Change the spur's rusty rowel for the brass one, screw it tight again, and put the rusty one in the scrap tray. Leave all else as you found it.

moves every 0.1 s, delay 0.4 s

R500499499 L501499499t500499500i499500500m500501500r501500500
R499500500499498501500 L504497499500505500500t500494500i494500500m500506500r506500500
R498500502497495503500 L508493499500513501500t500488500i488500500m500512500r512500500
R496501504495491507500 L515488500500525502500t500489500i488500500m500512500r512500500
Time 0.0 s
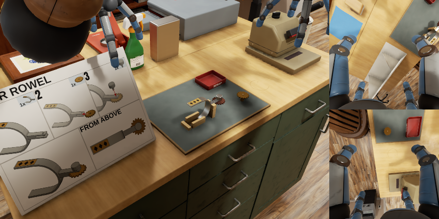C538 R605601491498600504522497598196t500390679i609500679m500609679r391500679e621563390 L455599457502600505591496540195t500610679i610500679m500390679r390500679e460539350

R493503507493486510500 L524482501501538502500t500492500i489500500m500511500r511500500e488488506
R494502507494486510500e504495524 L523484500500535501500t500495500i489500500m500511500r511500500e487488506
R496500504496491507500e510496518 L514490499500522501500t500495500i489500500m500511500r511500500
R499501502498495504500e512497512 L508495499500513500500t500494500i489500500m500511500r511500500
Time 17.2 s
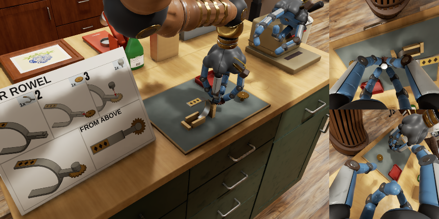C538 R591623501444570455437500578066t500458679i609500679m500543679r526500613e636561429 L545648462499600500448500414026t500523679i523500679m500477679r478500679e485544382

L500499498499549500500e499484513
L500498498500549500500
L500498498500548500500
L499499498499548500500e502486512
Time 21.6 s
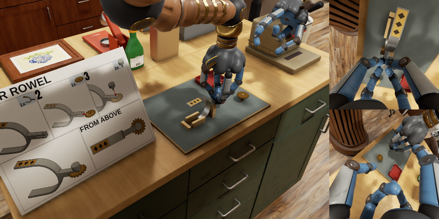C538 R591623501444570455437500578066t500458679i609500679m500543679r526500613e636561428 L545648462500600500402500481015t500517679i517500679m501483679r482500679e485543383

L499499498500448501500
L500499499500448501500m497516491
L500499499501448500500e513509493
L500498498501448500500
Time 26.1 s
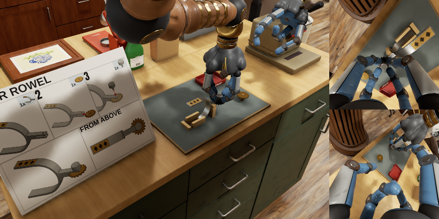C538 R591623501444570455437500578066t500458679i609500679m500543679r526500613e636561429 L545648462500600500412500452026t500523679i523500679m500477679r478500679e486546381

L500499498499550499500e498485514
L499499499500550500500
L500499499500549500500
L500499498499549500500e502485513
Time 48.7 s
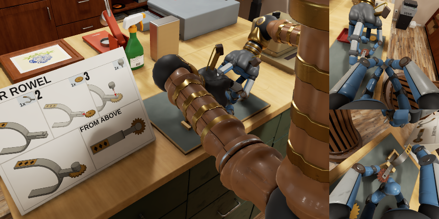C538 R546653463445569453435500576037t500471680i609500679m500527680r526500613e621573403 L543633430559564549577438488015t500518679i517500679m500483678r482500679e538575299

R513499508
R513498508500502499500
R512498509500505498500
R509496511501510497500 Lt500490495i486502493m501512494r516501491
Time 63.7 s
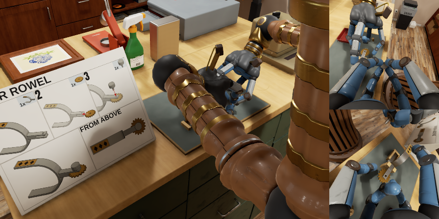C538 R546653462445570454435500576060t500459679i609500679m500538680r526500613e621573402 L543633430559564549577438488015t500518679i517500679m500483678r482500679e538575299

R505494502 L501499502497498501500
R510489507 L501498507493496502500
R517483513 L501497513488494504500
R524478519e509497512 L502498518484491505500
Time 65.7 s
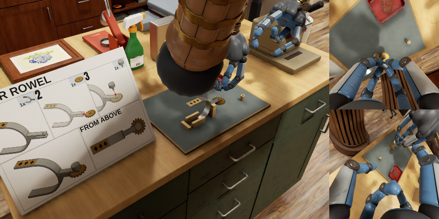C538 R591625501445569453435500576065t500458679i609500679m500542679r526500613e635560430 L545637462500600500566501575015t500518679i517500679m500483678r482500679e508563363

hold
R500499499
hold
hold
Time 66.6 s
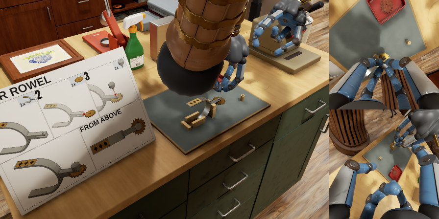C538 R591625501445570453435500576065t500458679i609500679m500542679r526500613e635560430 L545638462500600500567500575015t500518679i517500679m500483678r482500679e508563364

L499514498500494500500
L500511498
L500507499501499500500
L499505499
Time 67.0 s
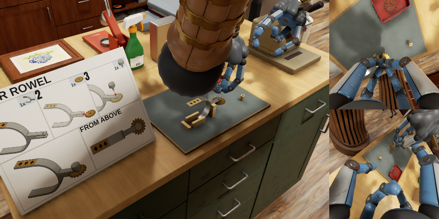C538 R591625501445570453435500576065t500458679i609500679m500542679r526500613e635560430 L545640462500600500560500580015t500518679i517500679m500483678r482500679e509563364

L500504498
L500503498
L500503498
L500502498t499489494i486501493m499512493r515502492
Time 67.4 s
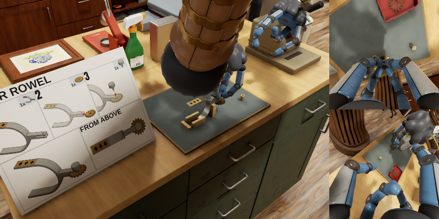C538 R591625501445570453435500576065t500458679i609500679m500542679r526500613e635560430 L545646462500600500555500583015t500518679i517500679m500483678r482500679e510563364

L500500498500502500500
L500500498500511500500
L500500498500523500500
L500500498500536500500e490495508
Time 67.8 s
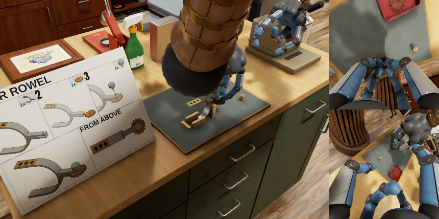C538 R591625501445570453435500576065t500458679i609500679m500542679r526500613e635560430 L545648462500600500555500583015t500518679i517500679m500483678r482500679e510564364

L499500498500546500500
L499500498500550499500
L499499498499550500500
L500499498500550500500t499489494i486503492m501512493r515501492e488491511
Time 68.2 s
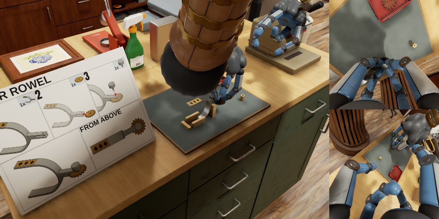C538 R591625501445570453435500576065t500458679i609500679m500542679r526500613e635560430 L545648462500600500569500572015t500517679i517499679m499483678r482501679e509563364

L500499498500551500500
L499499498500551500500
L499499498499550499500e488491512
L499499498499550499500
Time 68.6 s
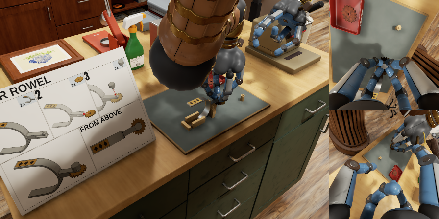C538 R591625501445570453435500576065t500458679i609500679m500542679r526500613e635561430 L545648462500600500600500506015t500517678i517499679m499483678r482501679e505561366

L499499498500550500500e487488513
L499499498500550500500
L499499498500550499500
L500499498500550499500t499489494m502513493r516500491
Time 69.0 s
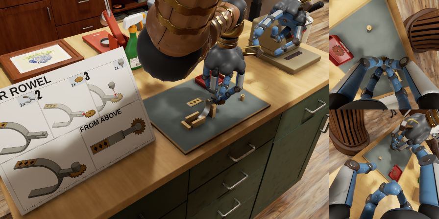C538 R591625501445570453435500576065t500458679i609500679m500542679r526500613e635560430 L545648462500600500575500434015t500517678i517499679m499482678r482501679e499558369

L499499498500551500500e489485516
L499499499500551500500
L500499499500550500500
L500499498500550500500e492485516
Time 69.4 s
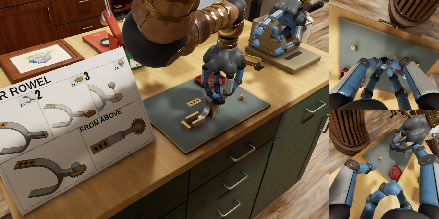C538 R591625501445570453435500576065t500458679i609500679m500542679r526500613e635560430 L545648462500600500507500400015t500517678i517499679m499482678r482501679e493554373

L500499498500550500500
L499499499499550499500
L500499499499550499500e495484515
L500499498500551500500
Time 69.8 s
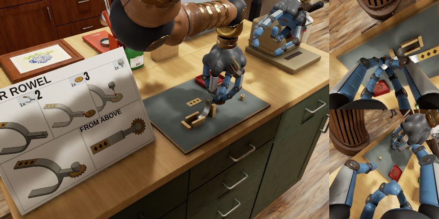C538 R591625501445570453435500576065t500458679i609500679m500542679r526500613e635560430 L545648462500600500434500425015t500517678i517499679m500482678r482500679e488549378

L500499498500551500500
L500499498500550499500e497483514
L500499498500550499500
L500499498500550499500
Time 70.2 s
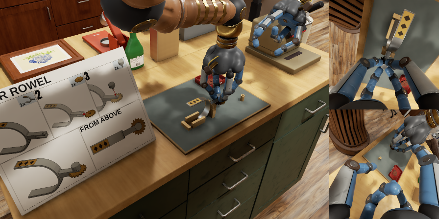C538 R591625501445570453435500576065t500458679i609500679m500542679r526500613e635561430 L545648462500600499400500493015t500517678i517499679m500482678r482500679e484542384

L500499498500550499500
L500499498500549500500e501485513
L500499498500548500500
L500499498500548499500e502486512
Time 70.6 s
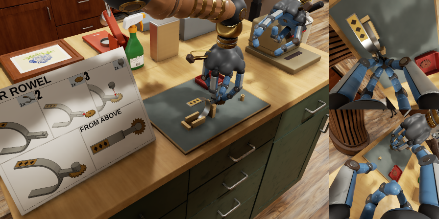C538 R591625501445570453435500576065t500458679i609500679m500542679r526500613e635560430 L545648462500600500424500565015t500517678i517500679m500482678r482500679e482535389

L500499498500548499500e503475520
L500499498500548500500e509463529
L500499498500542500500e510471522
L500499498500523499500
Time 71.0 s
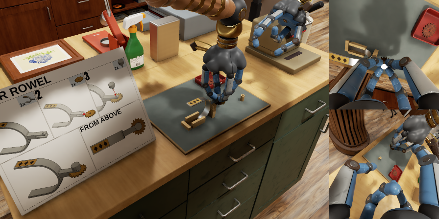C538 R591625501445570453435500576065t500458679i609500679m500542679r526500613e635560430 L545648462500600500490500600015t500517678i517500679m500482678r482500679e481529394

hold
hold
L499499498500500500500
hold
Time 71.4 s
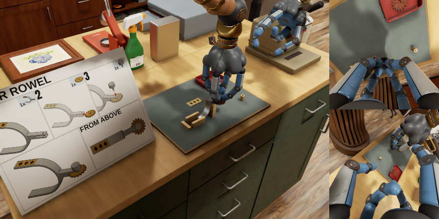C538 R591625501445570453435500576065t500458679i609500679m500542679r526500613e635560430 L545648462500600500558500582015t500517678i517500679m500482678r483500679e483516403

L500499498t499493496i490502495m500508496r510500495
Lt500498499i498500499m500502499r502500499
L500499498500497500500t500501500i501500500m500499500r499500500
L500499498500491500500t500501500i501500500m500499500r499500500
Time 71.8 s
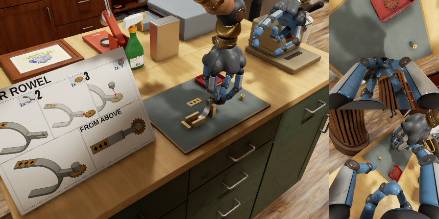C538 R591625501445570453435500576065t500458679i609500679m500542679r526500613e635560430 L545648462501600500562500578015t500517678i517500679m500483678r483500679e483516403

L500500498500482500500t500502500i502500500m500498500r498500500
L500500498500468500500t500502499i502500499m500498499r498500499e498527483
L499499498500457500500t500503499i502500499m500497499r497500499e498534478
L498499498500453501500t500502500i502500499m500498500r498500500
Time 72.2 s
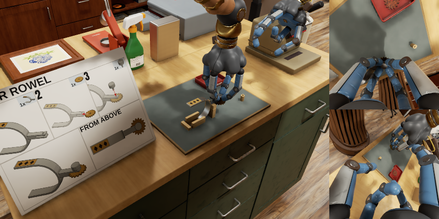C538 R591625501445570453435500576065t500458679i609500679m500542679r526500613e635560430 L545648462500600500561500579018t500518679i519500680m500481679r481500679e483516403

L499499499500452501500i502500500m500500501
L500500499501451500500m500500501
L500500499501451500500r499500500e503513492
L499499498500451501500m500499500
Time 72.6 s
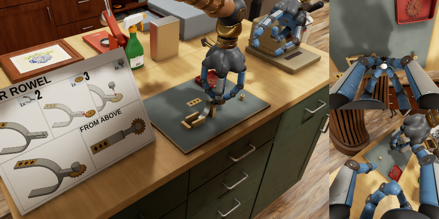C538 R591625501445570453435500576065t500458679i609500679m500542679r526500613e635560430 L545648462501600499520501598022t500521678i521500679m500479678r479500678e481525397

L499499498500450501500
L500499498500450500500
L500499498500450500500e506513492
L500500498500450500500
